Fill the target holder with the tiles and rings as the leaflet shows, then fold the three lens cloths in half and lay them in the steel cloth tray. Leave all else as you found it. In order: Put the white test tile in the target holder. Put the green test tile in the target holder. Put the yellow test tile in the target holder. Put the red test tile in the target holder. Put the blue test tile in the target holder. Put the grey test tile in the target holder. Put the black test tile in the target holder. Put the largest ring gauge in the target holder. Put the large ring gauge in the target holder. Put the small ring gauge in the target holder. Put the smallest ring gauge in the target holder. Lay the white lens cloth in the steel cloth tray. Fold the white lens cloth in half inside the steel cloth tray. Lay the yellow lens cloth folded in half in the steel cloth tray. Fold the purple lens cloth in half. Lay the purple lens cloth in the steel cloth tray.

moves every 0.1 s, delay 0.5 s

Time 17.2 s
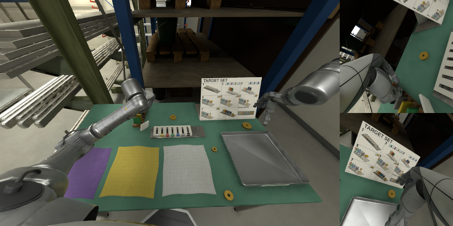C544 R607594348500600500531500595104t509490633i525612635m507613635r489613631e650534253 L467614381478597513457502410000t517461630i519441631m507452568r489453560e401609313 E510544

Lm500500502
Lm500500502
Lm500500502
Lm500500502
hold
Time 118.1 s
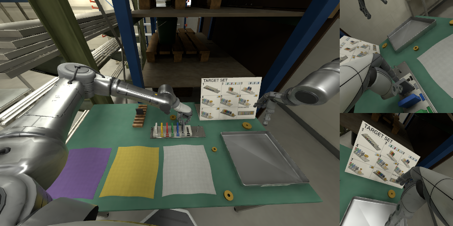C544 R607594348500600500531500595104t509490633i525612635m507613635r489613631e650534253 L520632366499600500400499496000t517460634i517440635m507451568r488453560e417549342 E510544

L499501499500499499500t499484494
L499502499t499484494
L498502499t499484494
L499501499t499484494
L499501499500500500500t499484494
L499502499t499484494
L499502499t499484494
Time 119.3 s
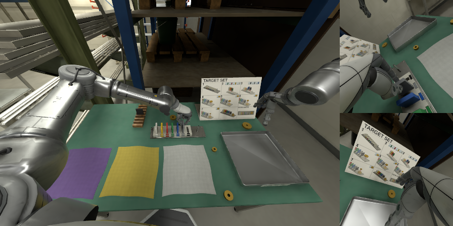C544 R607594348500600500531500595104t509490633i525612635m507613635r489613631e650534253 L520634366500600499400500495000t517460634i517440635m507451568r488453560e417550342 E510544

L499505498t499484494
L499504499t499484494
L499503499t499484494
L499502499t499484494
Lt499484495
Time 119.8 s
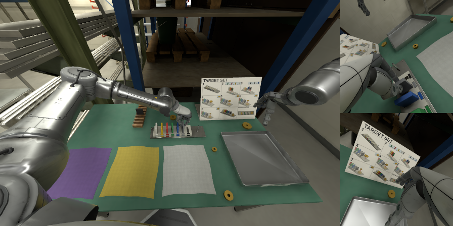C544 R607594348500600500531500595104t509490633i525612635m507613635r489613631e650534253 L520636366500600500400500495000t517460634i517440635m507451568r488453560e417552342 E510544

Lt499484495
Lt499484494
Lt499487496i502514495
Lt500495498i501505498
Lt500501500i500499500
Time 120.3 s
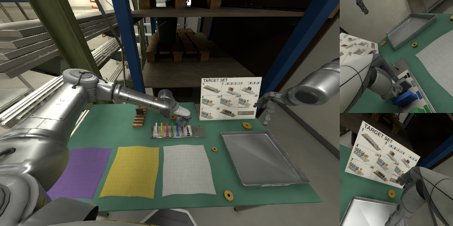C544 R607594348500600500531500595104t509490633i525612635m507613635r489613631e650534253 L520638366500600500400500495000t517461634i517439635m507451568r488453560e417554342 E510544

hold
Lt500501500i500499500
hold
Lt500502500i500498500
Lt499503500i499497500
hold
Lt500501500i499497500m500501505r500502504
Lm500501504r501503507
L499497499m500501508r501503507
L499495499m500500505r500501506
L499491499m500499505r500500504
L499488498m500500502r500500503
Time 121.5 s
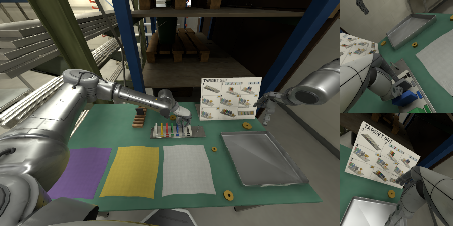C544 R607594348500600500531500595104t509490633i525612635m507613635r489613631e650534253 L520638366500600500400500495006t516465634i517435635m507452569r488454561e417554342 E510544

L499487498m500500502
L499488499m499500502r500500501
L499490499m499500502
L499492499m500500502
hold
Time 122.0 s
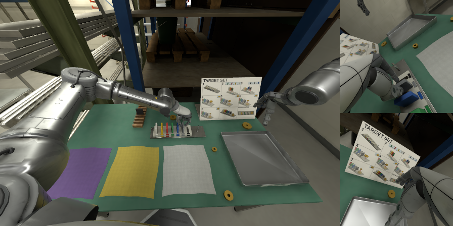C544 R607594348500600500531500595104t509490633i525612635m507613635r489613631e650534253 L520635366500600500400500495006t516465634i517433635m507452577r489456570e417552342 E510544

Lm500500501
hold
hold
L495497501500498500500t500504500i500497500
L489494504500495500500i499496500
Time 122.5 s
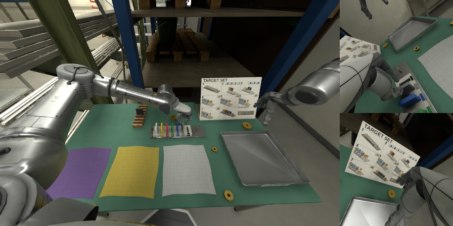C544 R607594348500600500531500595104t509490633i525612635m507613635r489613631e650534253 L520631366500600500400500495006t516465634i517433635m507453580r489456571e416549342 E510544

L480490508500490500500i500496500e483493496
L473487511500485500500i500498500e477492493
L470486513500483500500i500499500
L469488514500483500500
L470491514500484500500
L470495514500484500500
L470497514501484500500
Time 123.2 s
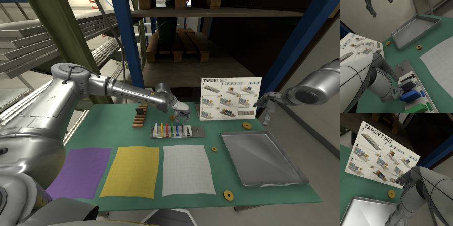C544 R607594348500600500531500595104t509490633i525612635m507613635r489613631e650534252 L515629368500600499401500487011t515469634i516430635m507453580r489456571e412548341 E510544

L469499513501483500500
L470499514500483500500
L470500514500484500500
L470500514500484500500
L470499514500483500500e488502492
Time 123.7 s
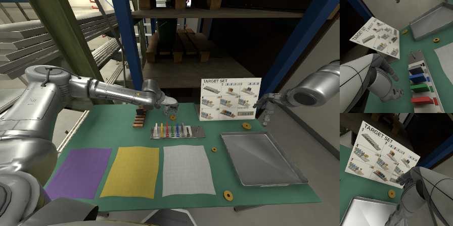C544 R607595348500600500531500595104t509490633i525612635m507613635r489613631e650535253 L498624377500600499411500455011t515469634i517430635m507453580r489456571e395549333 E510544

L470500514501483501500e491501494
L470499514501484501500
L470499514500484500500
L470500513500483500500
L470499513501483500500
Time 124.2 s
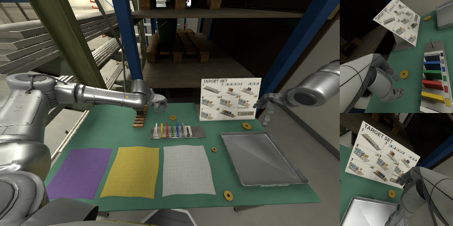C544 R607595348500600500530500595104t509490633i525612635m507613635r489613631e650535253 L482624385501600499429500429011t515469634i517430635m507453580r489456571e386551327 E510544

L470499514501483501500
L470499514500484501500
L471500514500484500500
L470500514500483500500e497500497
L470500514501483501500e499499499
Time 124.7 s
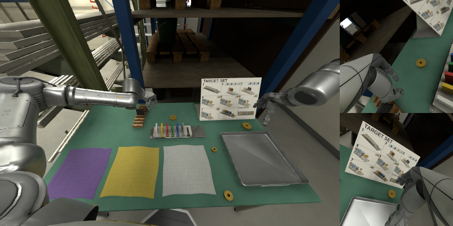C544 R607595348500600500530500595104t509490633i525612635m507613635r489613631e650534253 L466624393500600499455500411011t515469634i517430635m507453580r489456571e381552323 E510544

L474505512501486501500
L479513509500488500500
L487518505500492500500
L495520501
L499516500
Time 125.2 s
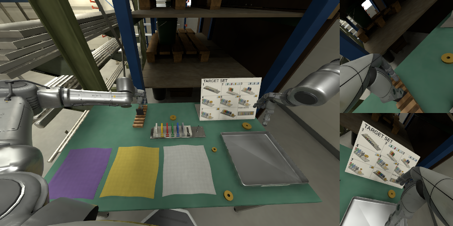C544 R607595348500600500530500595104t509490633i525612635m507613635r489613631e650535253 L450624401500600499485499401011t515469634i517430635m507453580r489456571e378552320 E510544

L500510499
L500504498
hold
hold
hold
